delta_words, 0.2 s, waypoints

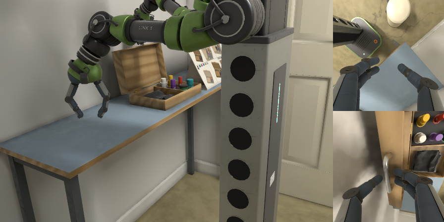R -155 169 1554, -27 96 0, 81 22 -55, 24, tips 0 -21 145, 12 20 146, -12 20 146. L -229 281 823, 0 100 1, -99 0 -12, 40, tips 0 29 146, 12 -28 147, -12 -27 147. Base. Camera 443, -1 33 94, 100 4 0

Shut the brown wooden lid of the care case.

R left 1 close 13t500508500i500494500m500493500 L right 1 up 1 tipaway 0 close 1t500499500i500499500m500500500 B500500500
